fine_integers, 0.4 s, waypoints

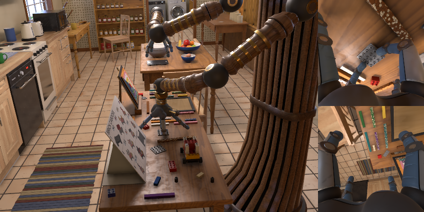R 259 -852 1074, 0 0 -100, 98 18 0, 195, tips 0 -110 179, 109 0 179, 0 109 179, -109 0 179. L 527 -234 769, 0 0 -100, 34 94 0, 49, tips 0 34 164, 144 0 159, 0 -35 164, -146 0 157. Base. Camera 1150 1199 1598, -36 -85 -39, -91 41 -4
25889,-85198,107440,20157,24079,-39,19540,0,-10961,17892,10941,1,17898,4,10945,17896,-10943,3,17897,52693,-23404,76863,-5361,-30940,-15,4933,0,3428,16406,14429,3,15917,-11,-3466,16438,-14618,-11,15726,0,0,0

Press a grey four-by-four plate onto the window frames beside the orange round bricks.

25931,-85219,107412,20159,24084,-39,19540,0,-10955,17894,10935,1,17900,4,10935,17900,-10935,3,17900,52644,-23469,76572,-5366,-30929,-20,3386,0,3224,16337,14470,3,15819,-7,-3106,16328,-14432,-16,15950,-11,-10,-4
